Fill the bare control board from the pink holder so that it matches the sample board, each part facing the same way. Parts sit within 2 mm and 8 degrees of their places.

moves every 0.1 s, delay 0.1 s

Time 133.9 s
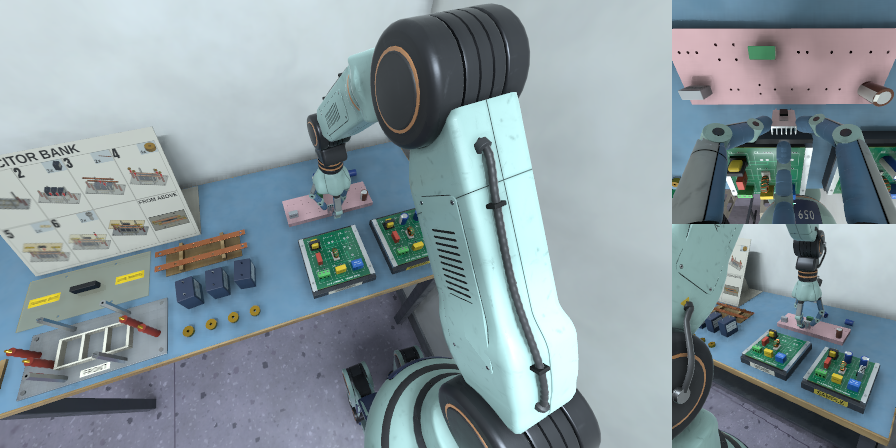C558 R499657365503600493598495479030t500476646i520512646m481511646e524536311

hold
R500499500
R501496498500497500500
R502492495501493500500
R505489488501483499500
R509487481501471498500
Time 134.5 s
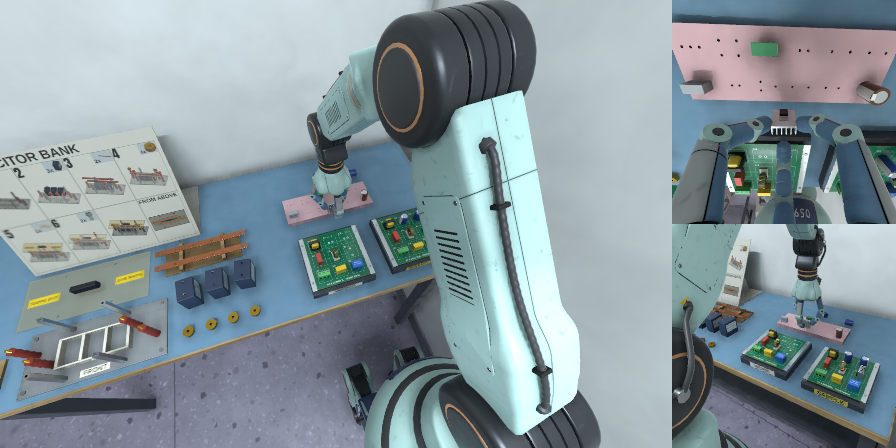C558 R500655364503600494599495484030t500476646i520512646m481511646e524534310

R512490474501462497500
R514493470501457497500
R514497470500455496500
R514498469499454495500
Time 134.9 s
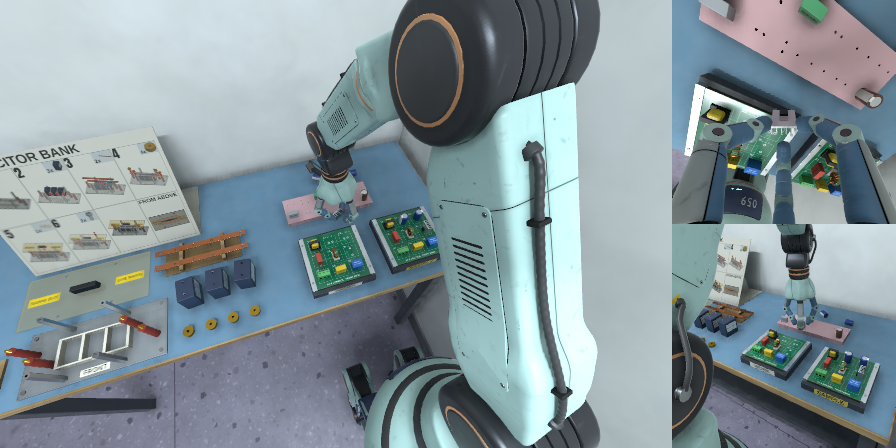C558 R505651354509600499593492535030t500476646i520512646m481511646e526526301

R514500469498455494500
R515501470497456493500
R512505475497462493500
R509508480497470494500
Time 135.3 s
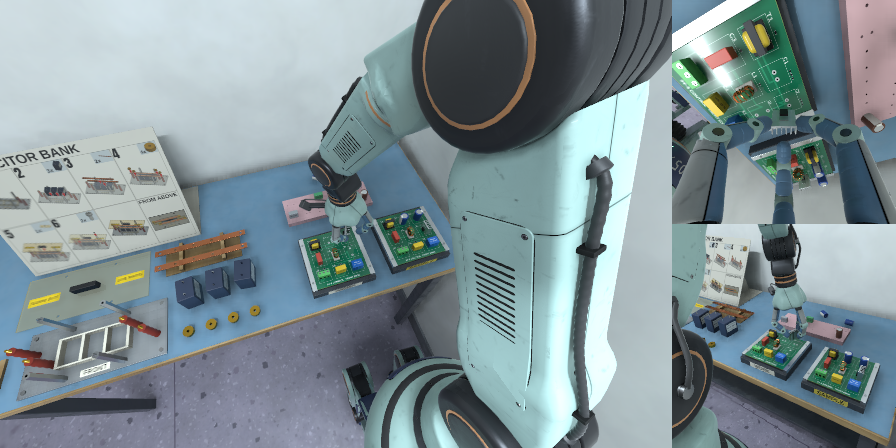C558 R511651341516599505549487586030t500476646i520512646m481511646e528520293

R505509488498481496500
R503507494499491498500
R501504498
Rt500502500i497498499
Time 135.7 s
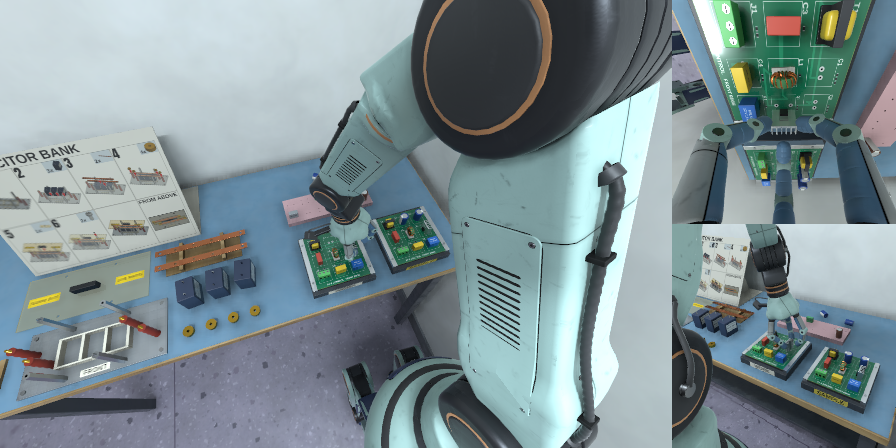C558 R514654335520598508520488597030t500476646i520512646m481511646e527519292

R500501500
hold
hold
hold
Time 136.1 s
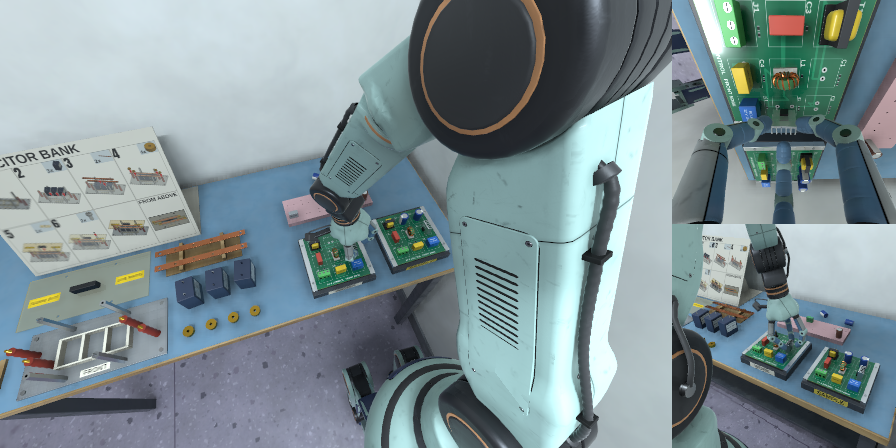C558 R514655335520598508520488597030t500476646i519512646m481511646e527520292

R500500501
R500502502500499499500
hold
R500502500
R500502500
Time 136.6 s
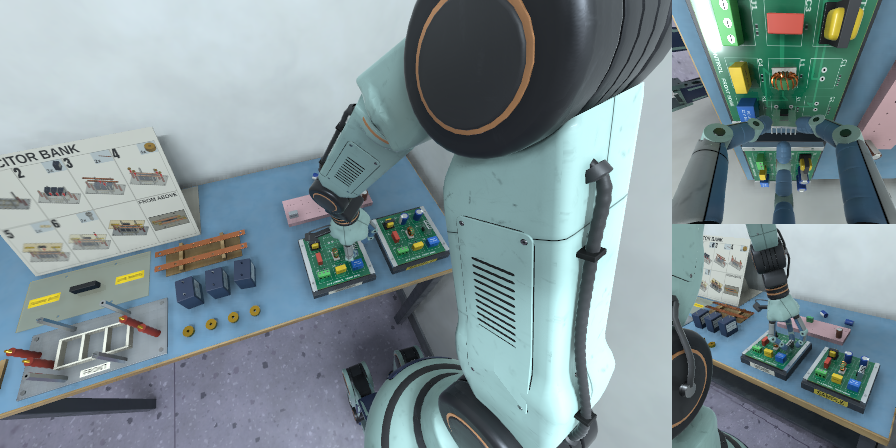C558 R514655336521597508519488597030t500476646i519512646m481511646e527520293

R500503500
R500503500
hold
R500501500
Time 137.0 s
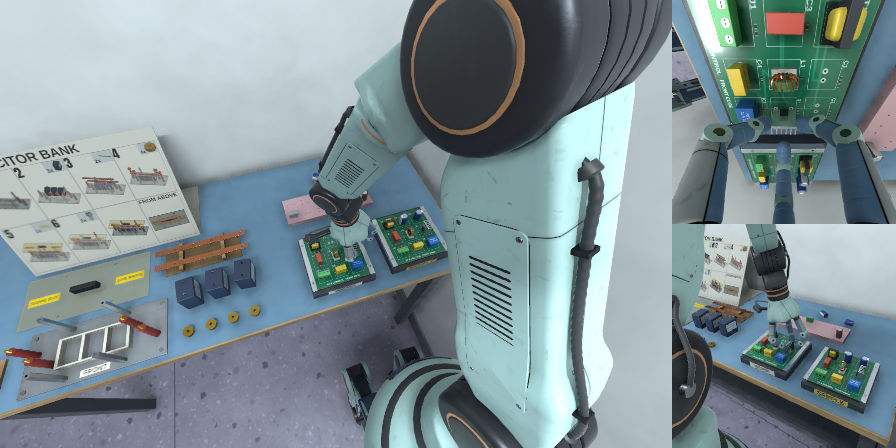C558 R514656336521597508519488597030t500476646i519512646m481511646e526521293

R500501500
R500501500
R500501500
hold
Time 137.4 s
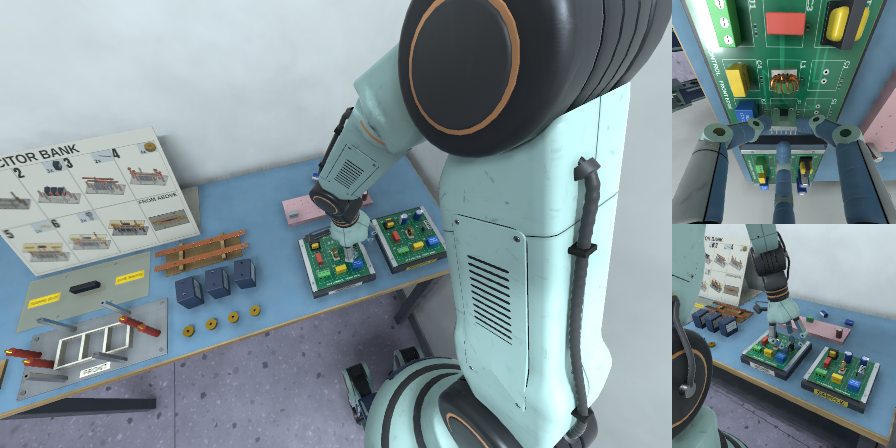C558 R514657335521597508519488597030t500476646i519512646m481511646e526521294

hold
hold
R500501500
R500502500i499498500m501500500
R500502500t500501500i500499500m501500500
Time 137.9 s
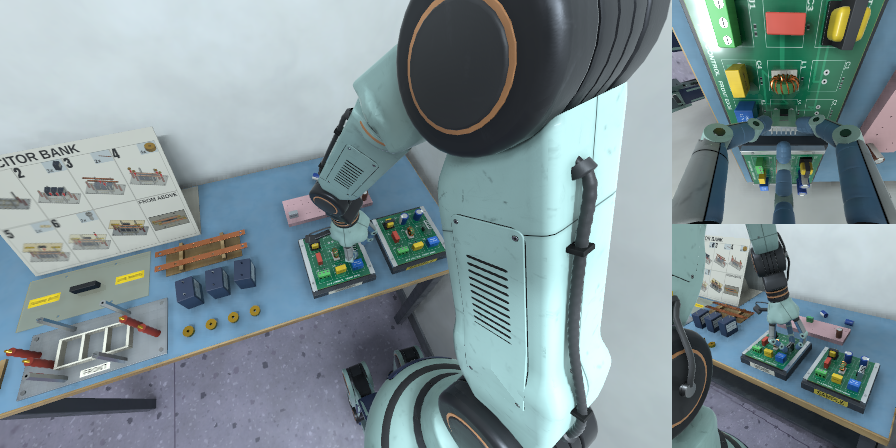C558 R514657336521597508519488597030t500476646i519512646m481511646e526521294

Rt500499500i501501500m499501500
Rt500496500i503502500m496502500
hold
hold
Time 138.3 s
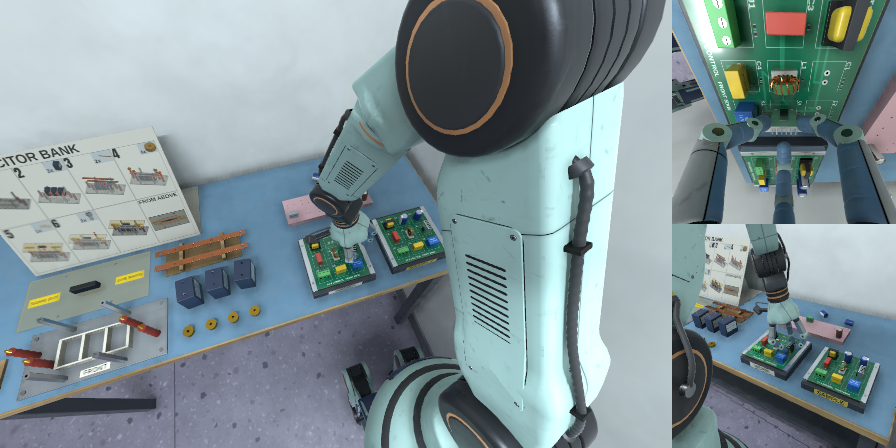C558 R514658335521597508519488597034t500474646i521514646m480512645e525521294

R500499500m498501501
R500496500i501500500m498501501
R500492500i502500500m498501501
R500488500
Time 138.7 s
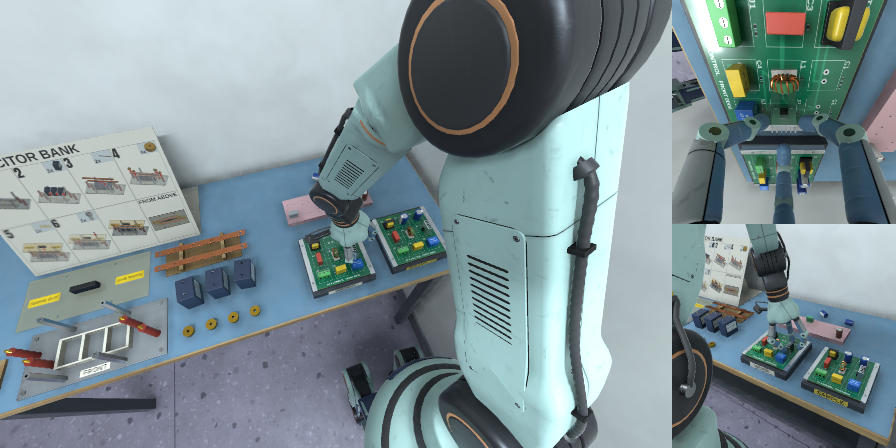C558 R514656335521597508519488597038t500472646i523515646m477513646e526521294

R500486500m499501500
R500487500
R500490500
R500495500
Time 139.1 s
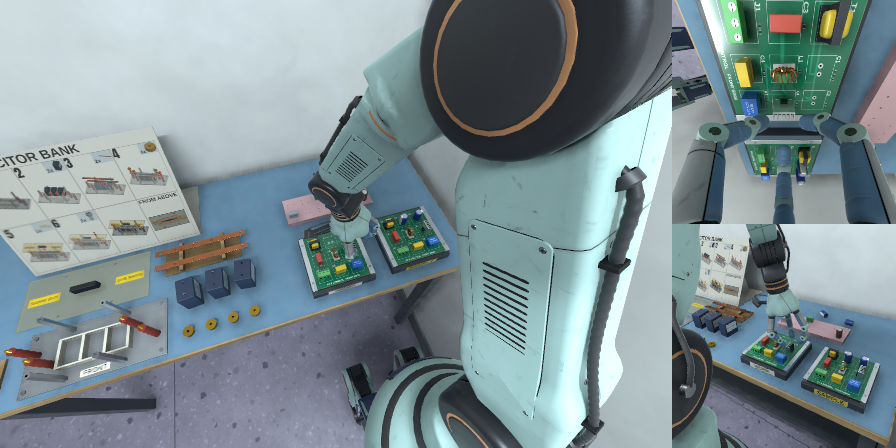C558 R514651335521597508519488597040t500472646i524515646m476514646e528518290

R500498500
R500499500
hold
hold
hold
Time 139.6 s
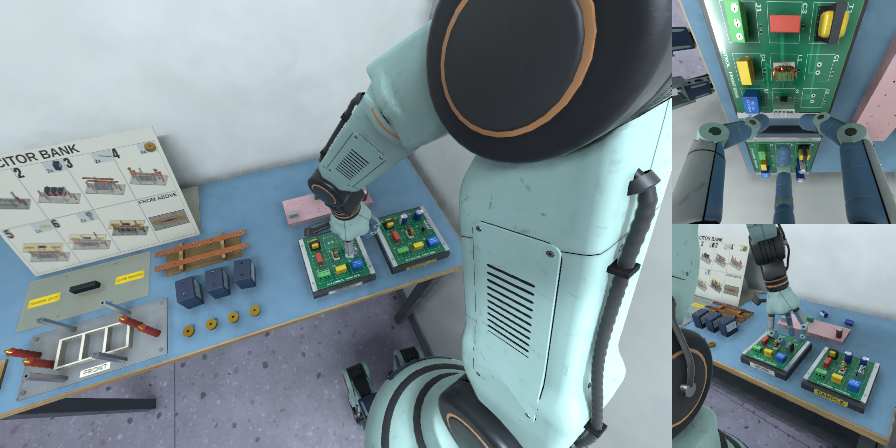C558 R514650335521597508519488597040t500472646i524515646m476514646e529517289

R500497504
R501494511500501501500t500499500m499500500
R502493526500501502500
R503494542499501503500
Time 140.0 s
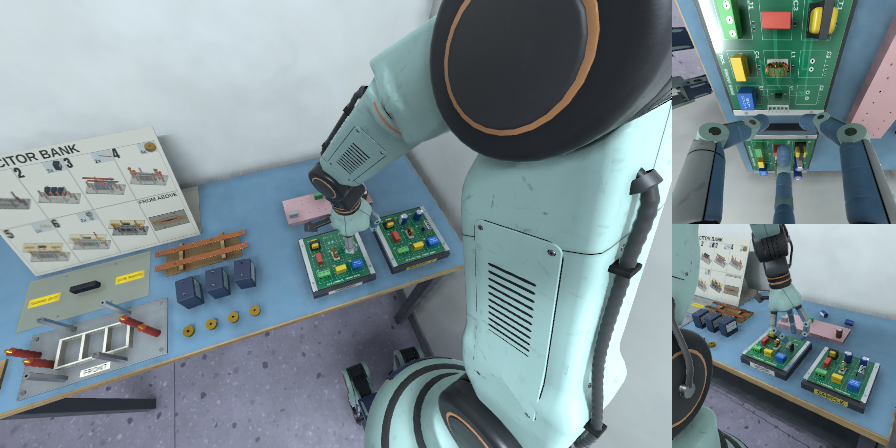C558 R514648339520598508520488597040t500472646i524515646m476514646e529517289

R503498553498502504500
R504501560499502505500
R504503562499502505500
R504505562499502505500
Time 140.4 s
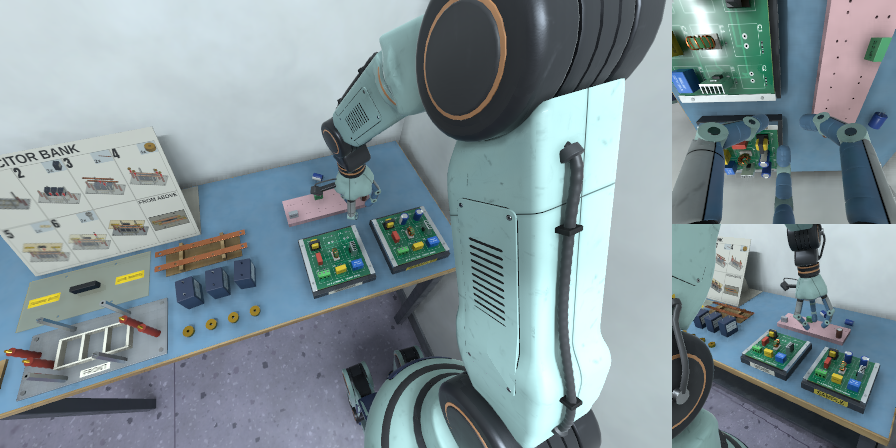C558 R516647362514599505523492597041t500472646i524515646m475514646e530523299

R504506564499502505500
R504507563499502505500
R504512561499502505500
R504518559500502505500
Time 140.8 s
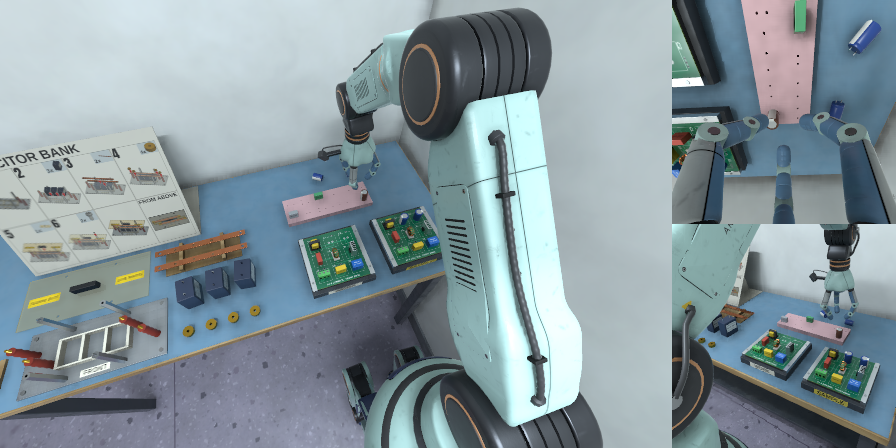C558 R518650389507600501527497596041t500472646i524515646m475514646e531538316

R503522550500501504500
R503524540500501503500
R502520524501501502500
R500513511
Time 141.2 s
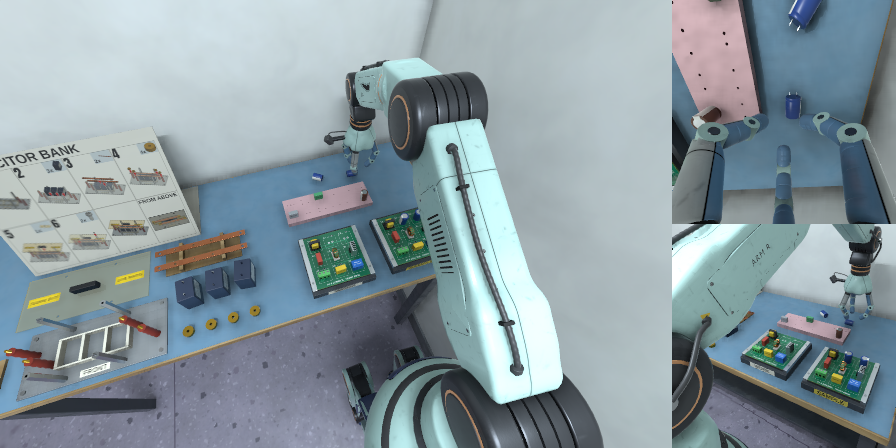C558 R519659409501600499529500596041t500472646i524515646m475514646e533559330

R500506503
R500503501500500500500
hold
hold
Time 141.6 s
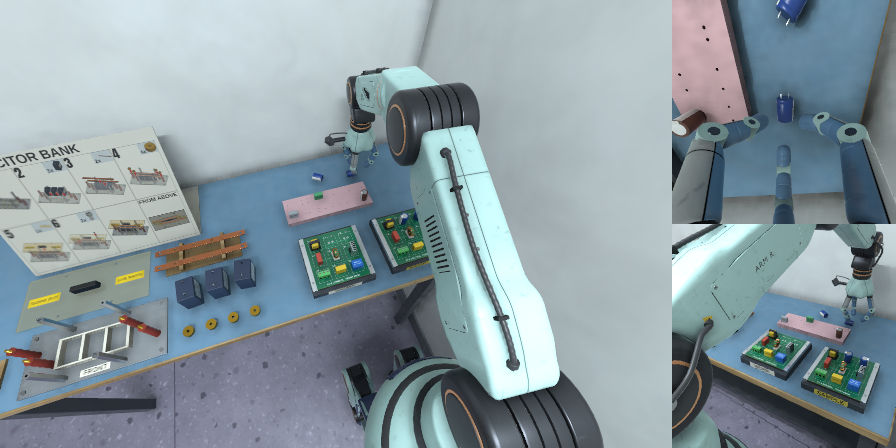C558 R519662410501600500529500596041t500472646i524515646m475514646e533564332

hold
R500502500
R500505501
R501510501
R501513501
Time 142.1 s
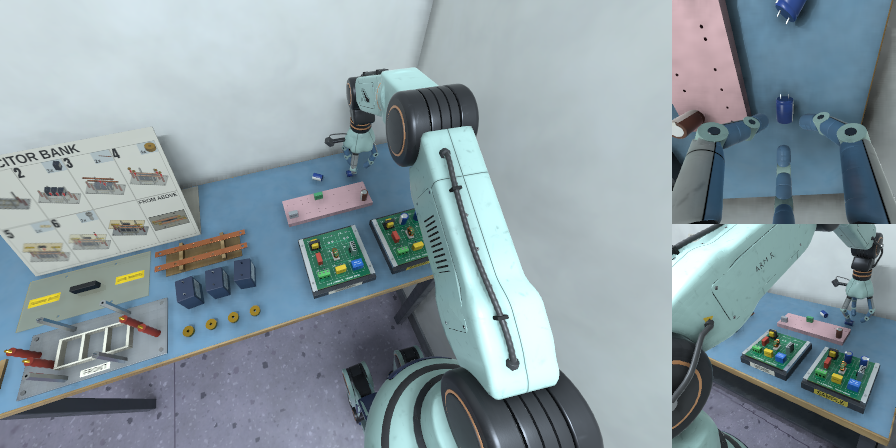C558 R519663411501600500529500596041t500472646i524515646m475514646e533565333

R500514501
R500512501
R500508500
R500504500
